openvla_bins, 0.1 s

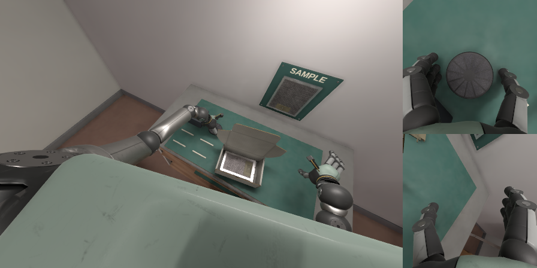R 522 139 604, 50 -22 83, 63 -56 -53, 126, tips 0 -73 145, 23 71 147, 0 71 147, -23 71 147. L 106 -45 942, 45 28 85, 23 88 -41, 116, tips 0 67 145, 23 -66 146, 0 -66 147, -23 -66 147. Base. Head 16 60. Camera 826, 0 -50 -86

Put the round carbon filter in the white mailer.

128 128 128 128 128 128 255 128 128 128 128 128 128 128 128 128 128 128 128 128 128 128 128 128 128 222 128 127 128 128 130 128 128 131 128 128 129 128 128 128 128 128 128
